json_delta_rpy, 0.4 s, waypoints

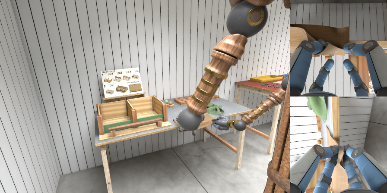R 670 -169 -2, 95 -2 -31, -20 71 -67, 4, tips 0 -10 179, 12 5 181, 2 13 183, -9 -2 183. L 705 138 25, 82 -2 -57, -39 71 -58, 41, tips 0 30 179, 33 0 180, 0 -30 178, -31 0 178. Base. Camera -408 789 683, 92 -27 -30, -31 -95 -7

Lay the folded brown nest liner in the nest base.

{"right": {"rotation": {"roll": 0.0, "pitch": 0.1, "yaw": -0.1}, "grip": 0.00, "thumb": {"thumb_x": 0.0, "thumb_y": 32.8, "thumb_z": -23.9}, "index": {"index_x": -49.3, "index_y": -4.8, "index_z": -43.1}, "middle": {"middle_x": -1.8, "middle_y": -52.0, "middle_z": -45.5}, "ring": {"ring_x": 51.4, "ring_y": 1.4, "ring_z": -44.5}}, "left": {"position": {"x": 0.0, "y": -0.1, "z": 0.0}, "grip": 0.24, "thumb": {"thumb_x": 0.0, "thumb_y": 3.4, "thumb_z": -0.3}, "index": {"index_x": 0.3, "index_y": -0.2, "index_z": -0.4}, "middle": {"middle_x": 0.2, "middle_y": -2.6, "middle_z": 0.9}, "ring": {"ring_x": -1.9, "ring_y": -0.2, "ring_z": 0.4}}, "base": {"forward": -0.1, "left": 0.1, "turn_left": 0.0}}
